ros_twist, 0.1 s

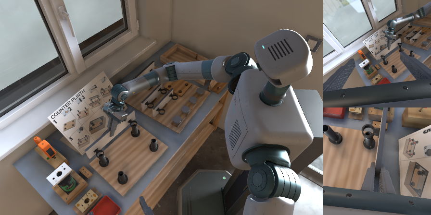R 684 -167 147, 27 34 -90, 79 -62 0, 12. L 506 322 546, 44 -80 -41, -90 -38 -21, 128. Base. Camera 383 482 1205, 2 -62 -78, -100 -4 0

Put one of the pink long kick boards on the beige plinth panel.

right_twist: {linear: {x: -0.006, y: 0.002, z: -0.050}, angular: {x: 0.00, y: 0.00, z: 0.00}}
right_gripper: {position: 0.000}
left_twist: {linear: {x: 0.000, y: 0.000, z: 0.000}, angular: {x: 0.00, y: 0.00, z: 0.00}}
left_gripper: {position: 0.128}
cmd_vel: {linear: {x: 0.000, y: 0.000}, angular: {z: 0.00}}
